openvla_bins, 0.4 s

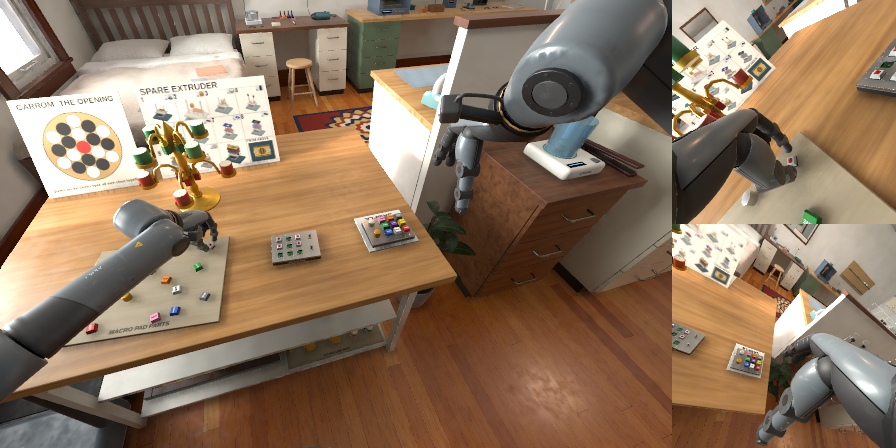R 183 -70 433, 0 70 72, 7 -72 69, 96, tips 17 -13 122, 29 106 124, 6 107 125, -18 107 121. L -349 49 752, 2 67 74, -10 74 -67, 9, tips 16 -29 123, 25 -64 125, 6 -44 75, -13 -40 67. Camera 1405, 0 -69 -72

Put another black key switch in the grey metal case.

128 128 128 128 128 128 255 128 128 128 128 128 128 128 128 128 128 128 128 128 131 131 128 128 128 24 129 129 128 128 128 128 128 128 128 128 128 128
